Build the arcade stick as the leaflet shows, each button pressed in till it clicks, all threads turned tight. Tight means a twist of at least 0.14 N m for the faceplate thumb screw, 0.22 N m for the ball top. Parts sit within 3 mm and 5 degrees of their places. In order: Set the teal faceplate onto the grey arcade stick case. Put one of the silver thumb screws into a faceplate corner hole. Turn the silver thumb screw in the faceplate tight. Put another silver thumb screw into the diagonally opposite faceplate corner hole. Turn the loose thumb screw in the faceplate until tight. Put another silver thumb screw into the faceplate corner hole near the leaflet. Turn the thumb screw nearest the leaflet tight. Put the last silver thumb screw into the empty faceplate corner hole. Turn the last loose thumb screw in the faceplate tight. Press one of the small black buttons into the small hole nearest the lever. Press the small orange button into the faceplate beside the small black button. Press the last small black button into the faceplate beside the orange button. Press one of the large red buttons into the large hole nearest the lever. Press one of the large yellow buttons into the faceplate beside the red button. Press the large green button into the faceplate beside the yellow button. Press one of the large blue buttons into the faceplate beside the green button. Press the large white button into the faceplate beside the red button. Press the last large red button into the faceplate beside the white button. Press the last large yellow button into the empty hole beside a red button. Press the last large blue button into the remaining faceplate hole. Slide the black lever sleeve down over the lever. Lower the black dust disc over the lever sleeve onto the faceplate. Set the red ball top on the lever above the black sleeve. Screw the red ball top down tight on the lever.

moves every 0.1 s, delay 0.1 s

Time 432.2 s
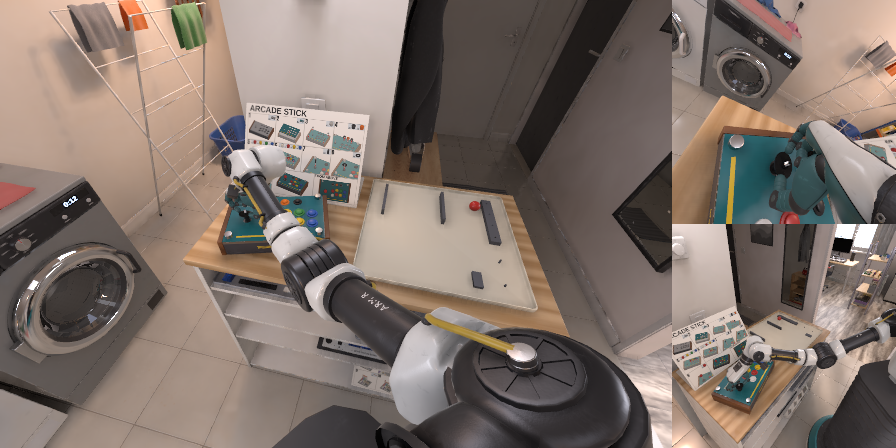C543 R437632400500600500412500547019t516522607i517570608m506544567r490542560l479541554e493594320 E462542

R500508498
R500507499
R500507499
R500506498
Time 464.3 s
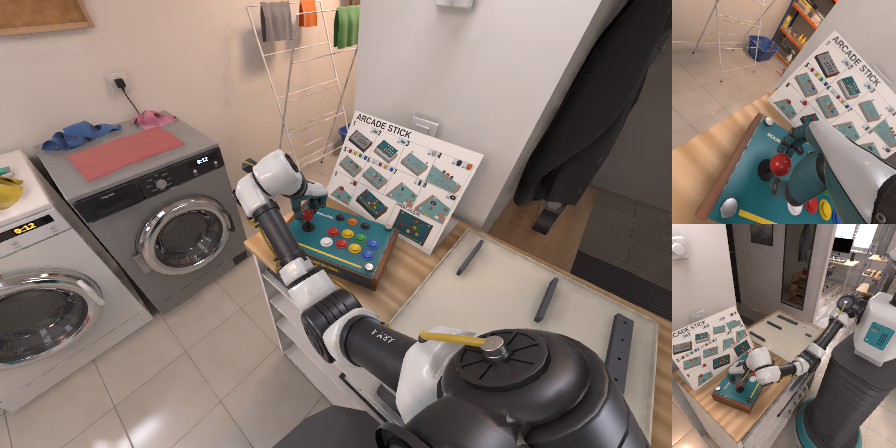C543 R482624393500600500542500591037t515521624i524573625m506574625r490540559l478539554e503615307 E462542

R500499499500445500500r500500504
R500498499500445500500l500500502
R500497499500445501500
R500498499499446501500r500500502
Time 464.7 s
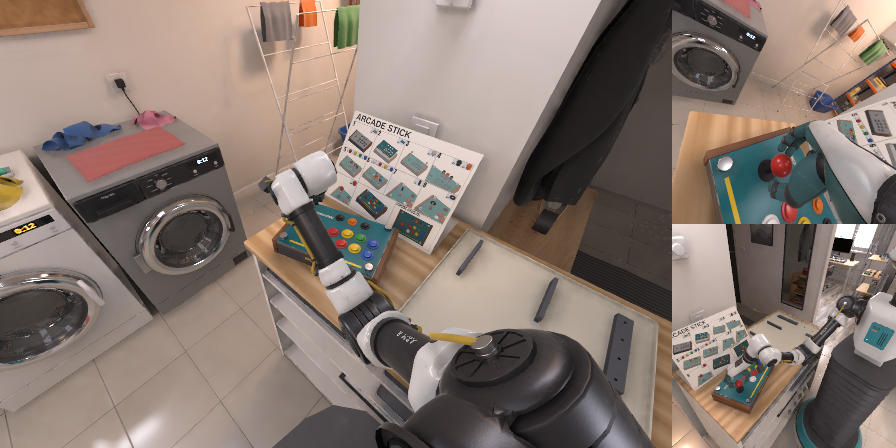C543 R482624393501600500469500595042t515518624i524575625m506576625r490540564l478539557e520618310 E462542

R500498499499445501500l501500502
R500498499499445501500
R501497499499446501500t500504500i500496500m500495500r500500501
R501497500499446501500m500490500
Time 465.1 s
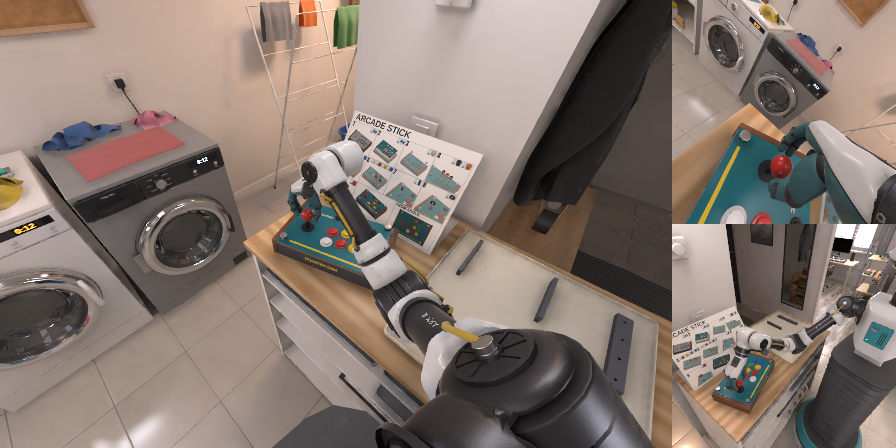C543 R481624393501600500413501549042t515518624i524575625m506576625r490540565l479539559e534612319 E462542

R500497500499449501500t500504500m500496500
R499497499500468501500t500504500i500496500m500496500
R499497498500492501500m500501500
R501498497500521500500t500498500i500496500
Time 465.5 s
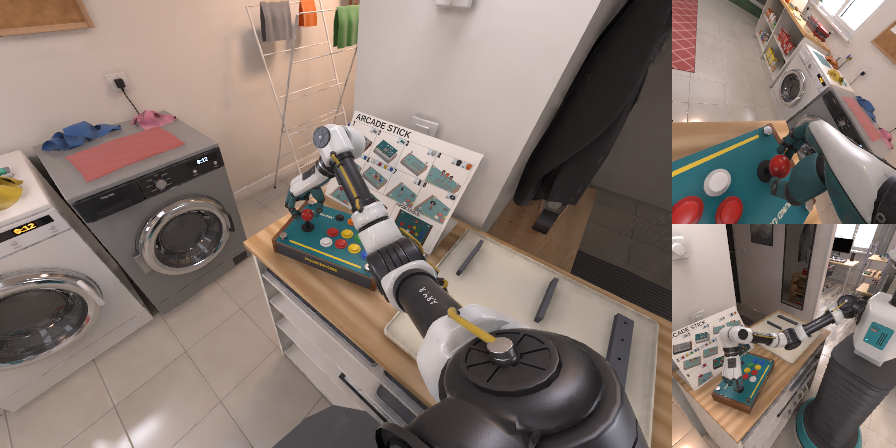C544 R481624393500600500401500487033t515522624i524571625m506570625r490540566l479539559e529600328 E462542

R501498498500541500500t500501500i500501500m500499500
R501499497500552500500t501507499i499499500m500496499r500500499l500500499
R500498498500554500500t501514497i499496499m500493498r500500497l500500497
R499498498500555500500t501516496i499493498m499492497
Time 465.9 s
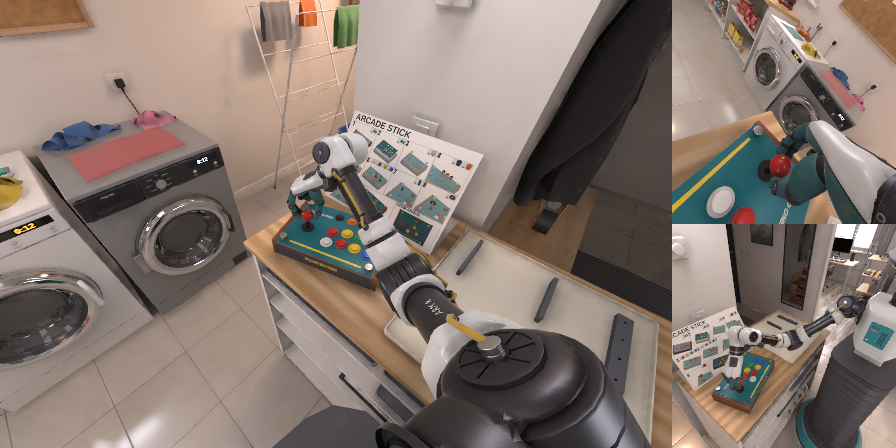C543 R482624393500600500405500530031t515523624i524569625m506569625r490540566l479539559e535608322 E462542

R499498499501555500500t501513497m499491497r500500497
R499498499501555500500t501514497i499493499m499490497r499500497l501501498
R499498499500555499500l501501498
R499498499500555499500r500500497l501501498
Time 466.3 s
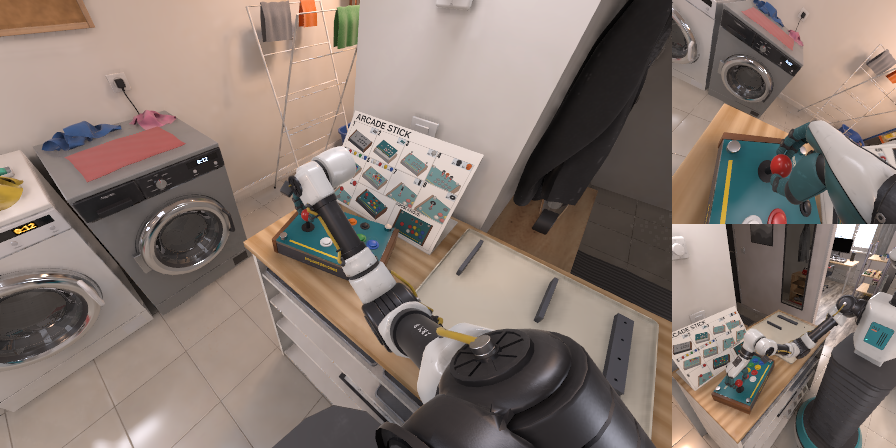C543 R482624393499600500451500587026t515526624i524567625m506569625r490540562l479540556e526618312 E462542

R499498498500555499500m500490497r500501497l500500498
R500498498500555499500
R500498498499555499500r500501497l500500498
R499498498499555498500
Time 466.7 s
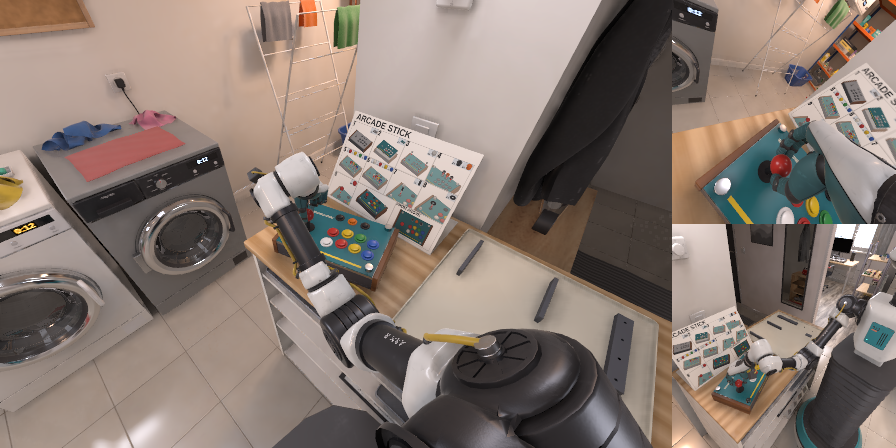C543 R482624393498600500523500597026t515527624i523567625m506569625r490541559l479540553e507617307 E462542

R499498498499551498500
R499498497500534499500r499501499l500501499
R500498497500515499500
hold
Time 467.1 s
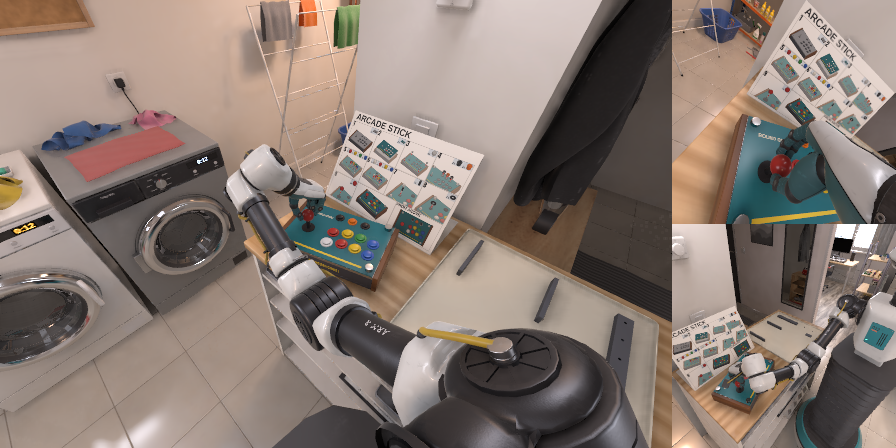C544 R482624393500600500577500564026t516527624i524567625m506569626r490542557l479541552e496608310 E462542

hold
R499498497499498500500t500510498i499495499m500493498r500501499
R499498497499492500500t500503499i500498499m500497499
R500498497499476500500t500499500i500501500m500501500r500499500
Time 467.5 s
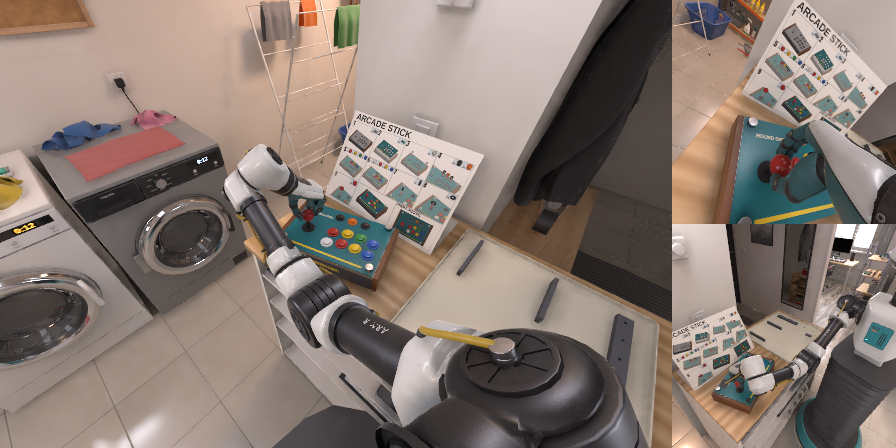C544 R482624393500600501578499562026t516527624i524567625m507569626r490542556l478541551e495607310 E462542

R500499497499458500500t499496500i500503500m500503500r500499500
R500499497499447500500t499495500i500504500m500505500
R500498498500444500500t498492500i500506500m500506500r500498503l501498502
R500498499500445501500t499495500i500505499m500505499r500499506l501498506
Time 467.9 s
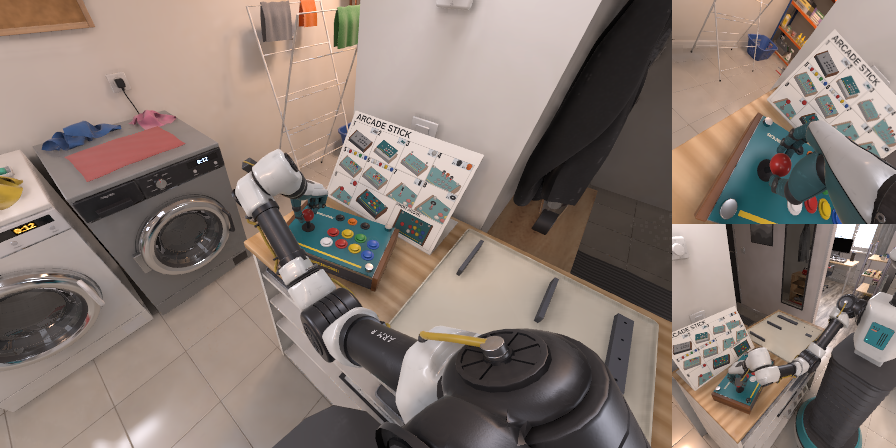C543 R482624393500600499542500591033t516523624i524572626m507572626r490542556l478541551e502614307 E462542

R500498500500445501500i500503500m500502500
R500498499500445501500r500500503
R500498499500445500500i500499500m500499500r500500502l500500502
R500498498500445501500i500499500r500500502l500500502
